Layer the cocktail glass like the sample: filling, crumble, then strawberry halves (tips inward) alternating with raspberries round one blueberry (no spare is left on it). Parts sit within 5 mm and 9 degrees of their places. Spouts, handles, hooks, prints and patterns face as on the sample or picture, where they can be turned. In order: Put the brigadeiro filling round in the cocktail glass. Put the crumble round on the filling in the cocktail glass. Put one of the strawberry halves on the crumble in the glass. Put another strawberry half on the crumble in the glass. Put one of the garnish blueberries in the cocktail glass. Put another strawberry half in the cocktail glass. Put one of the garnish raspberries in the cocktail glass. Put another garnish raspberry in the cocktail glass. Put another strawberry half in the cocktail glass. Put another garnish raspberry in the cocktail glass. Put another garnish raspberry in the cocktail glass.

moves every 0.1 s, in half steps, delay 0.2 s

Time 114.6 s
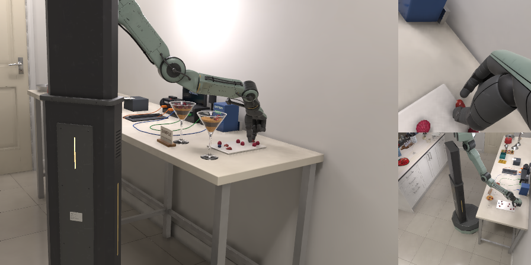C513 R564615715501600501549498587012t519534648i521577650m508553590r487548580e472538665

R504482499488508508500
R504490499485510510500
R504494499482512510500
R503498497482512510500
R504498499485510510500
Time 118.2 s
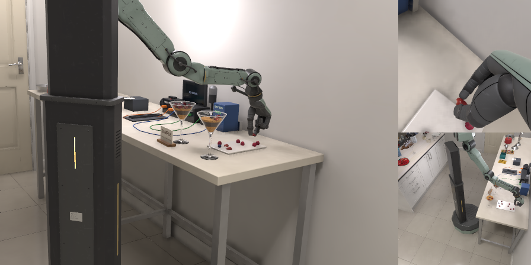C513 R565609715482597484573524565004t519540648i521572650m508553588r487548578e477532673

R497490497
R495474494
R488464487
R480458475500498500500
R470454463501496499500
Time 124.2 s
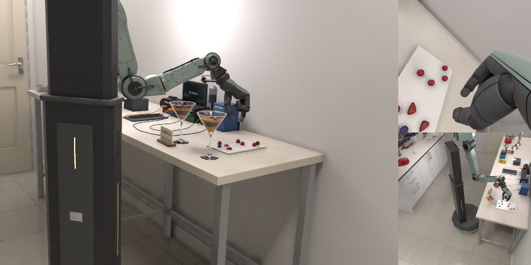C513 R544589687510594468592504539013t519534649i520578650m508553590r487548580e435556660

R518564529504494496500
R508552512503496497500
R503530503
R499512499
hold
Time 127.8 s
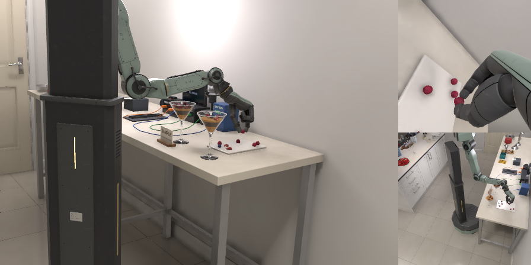C513 R550600695516594470591498541004t520541648i521573650m508553588r487548578e437555662

R463434450499528501500
R461432447499532501500
R459432445499534501500
R458434444499534501500
R454442442499536501500
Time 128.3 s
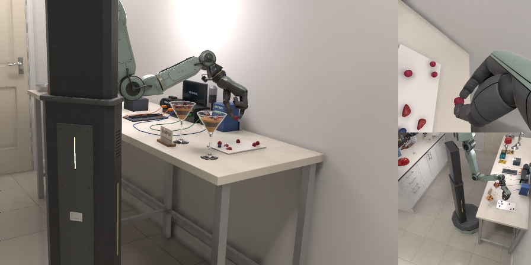C513 R540582682508594467598498517004t520541648i521573650m508553588r487548578e432557660

R451450442499536501500
R447460443497534503500
R445470444497532503500
R448484450499528501500
R453498456499524501500
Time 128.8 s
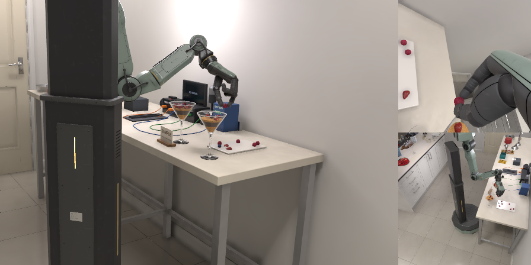C513 R526568666497594466599498485004t520541648i521573650m508553588r487548578e429558658

R468514470499516501500
R483526483497508503500
R492520494499504501500
hold
hold
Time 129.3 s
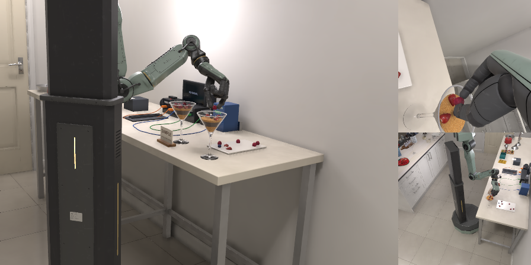C513 R516570658491594467595498470004t520541648i521573650m508553588r487548578e422559655

R500498500499500501500
R500500500
hold
R500510500
R500516500
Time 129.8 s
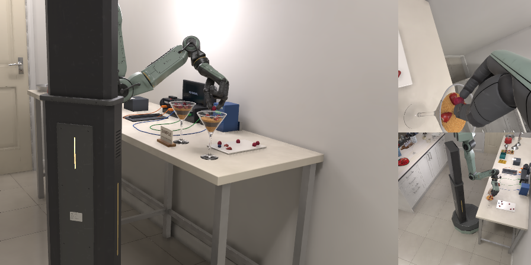C513 R516571658491594467595498470004t520541648i521573650m508553588r487548578e422559655

R500516500
R501514499
Ri500499500
R500502500t500499500i500501500
hold
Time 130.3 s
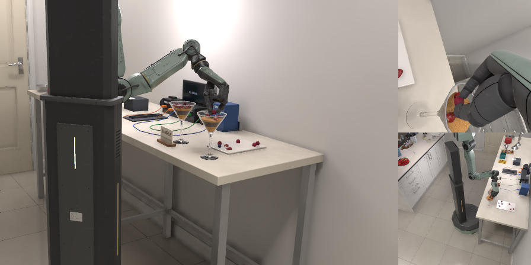C513 R516574658491594466595499470004t520541648i521573650m508553588r487548578e421559654

Rt500499500i500502500
Rt500499500i500501500
Rt500498500m500500501r500500501
R500498500t500497500i500501500
R500488500t500495500i499503500r500500502
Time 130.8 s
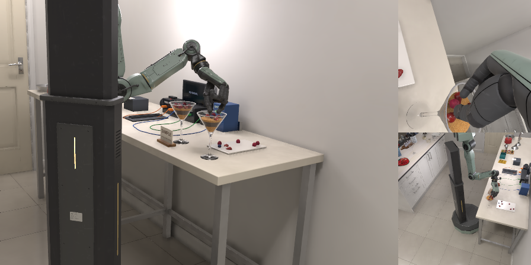C513 R516574658491594466595498470006t519539648i521575650m508553588r487548578e420559654

R500474503500498500500i499503500m500500501
R502464509500492500500
R505462517497486500500
R506476527496476501500
R508492536494468502500
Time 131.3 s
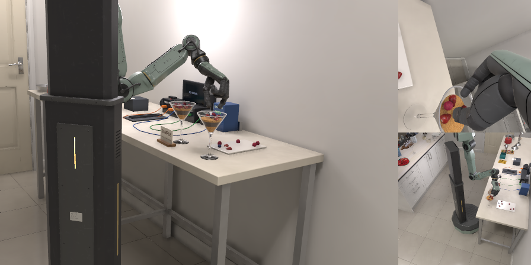C513 R517568659493594466597498474012t519534648i521577650m508553589r487548580e422559655

R508502539493466501500
R506506537494464500500
R507512534497464500500
R507514532497464500500
R507518529497464500500
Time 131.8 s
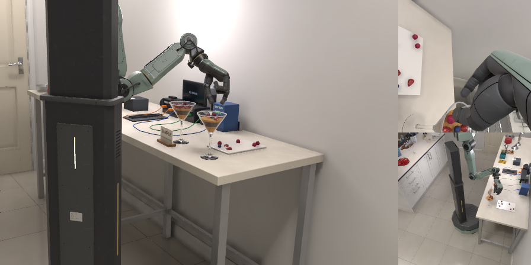C513 R519567669503591460600498505012t519534648i521578650m508553590r487548580e422559656

R506522527499464499500
R506524524499464499500
R506526524500464500500
R504530523501462499500
R505530520501462499500
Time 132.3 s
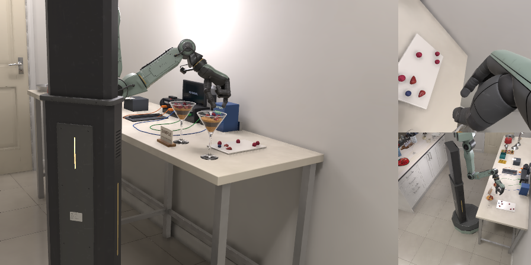C513 R522573677517590460592499538012t519534648i520578650m508553590r487548580e417559653

R505532520501464499500
R505534520499464499500
R505536520499464499500
R505538520501464499500
R505540520500464497500
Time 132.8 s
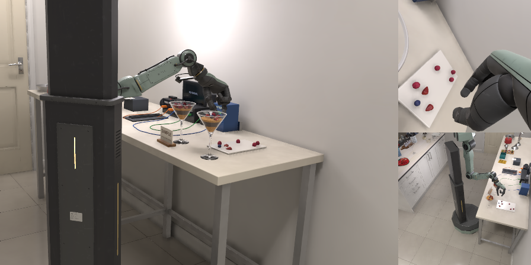C513 R524581683531590468573499568012t519534648i520578650m508553590r487548580e412560651

R503544521499464499500
R502548523497464497500
R500552524499464496500
R500558524500466494500
R500560521499470493500
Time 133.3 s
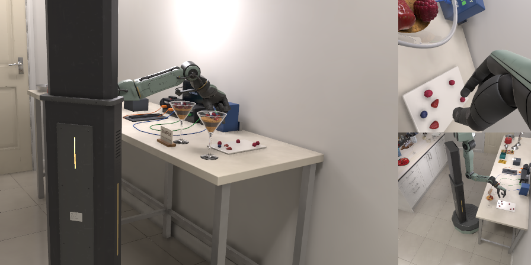C513 R525594690542588479546499589012t519534648i520578650m508553590r487548580e410560650

R499556514499480496500
R500548508499490499500
R500528503500496500500
hold
hold
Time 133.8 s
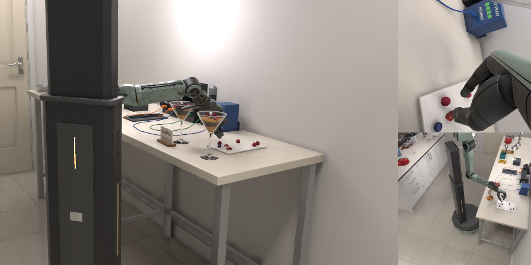C513 R526608694548587487527499596012t519534648i520578650m508553590r487548580e410560650

hold
R499516501
R500530503
R500532503
R499524501
R497512500
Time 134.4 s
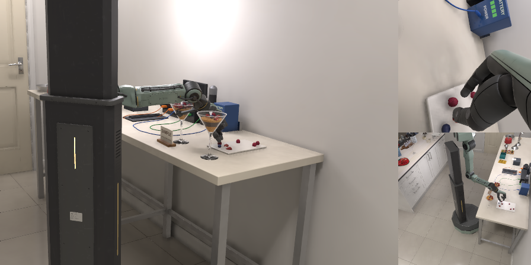C513 R526613694548587488527499596012t519534648i520578650m508553590r487548580e410560650

R499504499
hold
Rt500502500i500499500
Rt500505500i500496500
hold
Rt500504500i500496500
